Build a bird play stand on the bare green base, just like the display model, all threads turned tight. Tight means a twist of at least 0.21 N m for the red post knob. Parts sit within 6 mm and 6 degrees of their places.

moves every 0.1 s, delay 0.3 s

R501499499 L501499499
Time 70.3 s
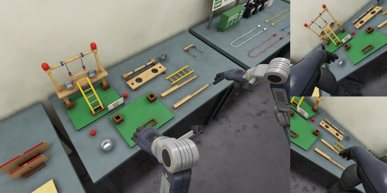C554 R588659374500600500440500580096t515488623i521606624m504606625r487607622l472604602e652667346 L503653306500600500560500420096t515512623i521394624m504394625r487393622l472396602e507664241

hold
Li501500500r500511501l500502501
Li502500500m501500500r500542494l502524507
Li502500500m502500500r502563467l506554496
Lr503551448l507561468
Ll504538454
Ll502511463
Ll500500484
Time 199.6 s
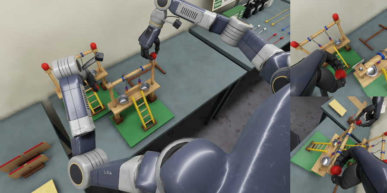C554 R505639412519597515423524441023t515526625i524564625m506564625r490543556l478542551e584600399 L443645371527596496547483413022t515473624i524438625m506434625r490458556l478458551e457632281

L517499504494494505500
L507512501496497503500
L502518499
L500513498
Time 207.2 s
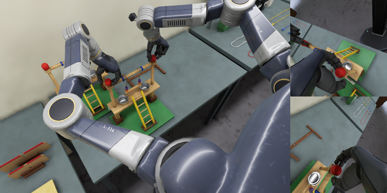C554 R506643412484597481563525573033t514522624i524569625m506570625r490542557l478541552e572574393 L456643374477597492407476472033t515477624i524428625m506429625r490461564l478460557e452592301

R500500500500448500500r500499504l501500502e526504508 L500499500501445500500e495486481
R500499499499450500500r500500502 L499499500501447500500
R500499499500451500500r500500502l500500502e521511507 L500499499500448500500e501479493
R500500499500451501500r500500502l500500502 L501500499500449499500
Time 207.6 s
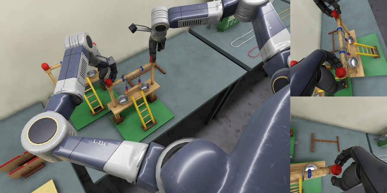C554 R506643412503597476488524596034t514522624i524571625m506571625r490541563l478539556e584572397 L456643374491597478462476411034t515478624i524429625m506429625r490460566l479460559e446591287

R500500498500450501500e513519505 L500499499501449500500e505478508
R501500498500450500500 L500499499500448500500
R501499498500450500500 L500499499500447500500e510483521
R501500498500449500500 L501500498500446500500
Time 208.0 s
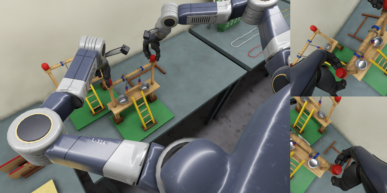C554 R506643412519597484426525562034t514522624i524571625m506571625r490540566l478539559e594576400 L456643374509597478535476409034t515478624i524429625m506429625r490460566l479460559e446582283

R500500498500447500500e486521500 L500499498500445500500e513492528
R501500497500446500500 L500499498500443500500
R501499497500444500500e472511496 L501499497500442500500e515502531
R502500497500447500500t501504500i500496500m500497500 L502500497500445500500t500496500i500503500m500504500
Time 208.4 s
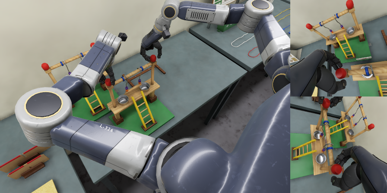C554 R506643412525597501403525494034t514522624i524571625m506571625r490540566l478539559e595586401 L456643374522597491589476462034t515478624i524429625m506429625r490460566l479460559e449574290

R501499497500467501500t501505500m500496500 L502500497500466500500t500495500i500504500
R501499498500488501500i500495500 L502500498499488500500i500504500m500504500
Rt500504500i499496500m500496500 Lt500496500i500504500m500504500
Rt500501500i499499500m500500501 L501499498500500500500t500498500i500499500m500501500
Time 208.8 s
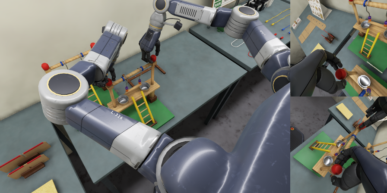C554 R506643412516597518435524428030t515524624i524569625m506570625r490540566l478539559e585591400 L456643374521597510589476538030t515476624i524430625m506431625r490460566l479460559e455574302

Rt500505498i499498499m500499499r500500499l500500499 Lt501494499i500501500m500503499r500500499l500500499
Rt501510498i499496499m500497499r500500497l501500497 Lt501489497i499503499m500504498r500500497l500500497
Rt501510498m500496498 Lt501490497l501500497
Ri500495499m500495499r500500497 Lt501490498i499505499m500507498r500500497
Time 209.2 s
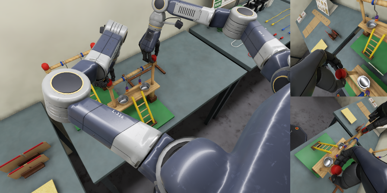C554 R506643412515597518438524425026t515526624i524567626m506568626r490540566l478539559e584591399 L456643374521597511587477543027t515474625i524433625m506432626r490460566l479460559e456575304

Ri500494499r500500497l501500498 Li500505499r500500497l501499498
Rl500500498 Ll500500498
Rt500509498r500500497l500500498 Li500504499m499506498r500500497l500500498
Rr500500497l500500498 Lt500489497r500500497l500500498
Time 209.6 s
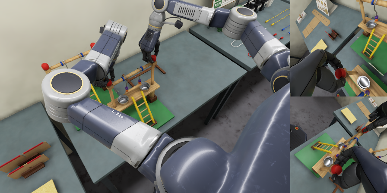C554 R506643412515597518438524425024t515528624i524567625m506567625r490540563l479539556e584591399 L456643374521597511587477542024t515473624i523434625m507433625r490460562l479460556e456575304

R501499499500504499500 L501499499500504500500
R501500500501524499500r500501498l500501498e511497503 L501499500500525500500r499499498l500499498e496495491
R501500501501545500500 L502499501500547499500
R502499500500553500500e526490504 L502499500500556500500e487498474
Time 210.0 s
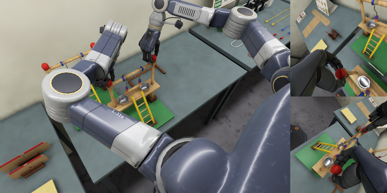C554 R506643412515597518438524426024t515528624i524567626m506567625r491540559l479539554e584591399 L456643374521597510588477542024t515473624i524434625m506433625r491460559l479460553e456575304

R502499500500554500500t503509498r499501498l500501499 L502499500501556500500r500499499l500499499
R501499501500554500500e514482500 L502499500500555500500e488506475
R500500500500553501500 L501499500500554500500
R501500500500551500500r500502499l500501499e499477497 L501499500500553499500r500499499e490515481
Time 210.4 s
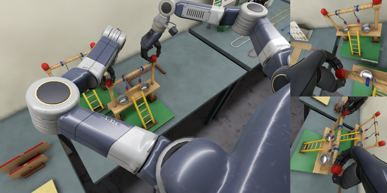C554 R506643412524597505406525478024t514528624i524566625m506567625r491541558l479540552e592589401 L457643374523597494595476477024t516472624i524434625m506433625r490459557l478459552e452573296

R502499500500550500500 L502499500500552499500
R502499500500550500500e486480494 L502500500501552500500e493522492
R502500499500550500500 L502499499501552499500
R502500499500550500500e476487493 L502499499500552500500
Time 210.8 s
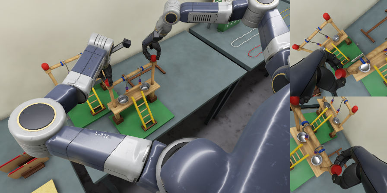C554 R506643413521597487418525551024t515528624i524566626m506567625r490543556l478542551e596580401 L457643374512597479549475416024t516472624i524434625m506433625r490458556l478458551e447577286

R502499499500550500500 L502500499500552500500
R503499500500551500500e471495492 L503500499500554500500t498490497r500499499e506516520
R503500499500554500500 L503499498500556500500
R503500498500556500500e467505491 L502499498500558500500e513506533
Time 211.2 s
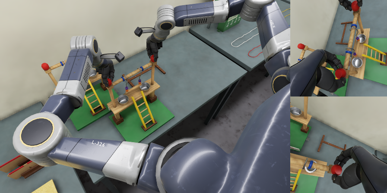C554 R506643412506597476474524594024t515528624i524566626m506567625r490543556l478542550e590572398 L456643374494597477476476406024t516472624i524434625m506433625r490458556l478458551e445587284

R503500498499557500500 L502500498500559500500
R503500498499557500500e470512491 L502499498500560501500
R502500497500556499500 L502499498500560501500
R502500497500554499500t502508498i499496499 L502499498500557501500t499492498i499503499m500505498
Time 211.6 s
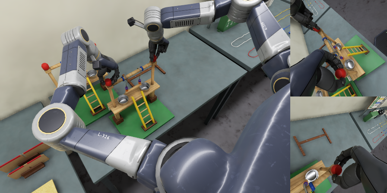C554 R506643412487597480551524583024t515528624i524566626m506567625r490543556l478542550e578571395 L456643374480597489413477456024t515473624i524434625m506433625r490457556l478458551e449592293

R502499497500535500500t501503500i499498500m500499500e486513495 L502499498499537501500t500497500i500501500m500502500e516493522
R502500498500513500500t500499500i500501500m500501500 L501499498499515501500t500501500i500499500m500499500
Rt500498500i500502500m500502500 L501499498500503501500t500502500i500498500m500498500
R501499499500497501500t500497500i500504500m500504500 L501499498500497501500t500503500i500497500m500497500
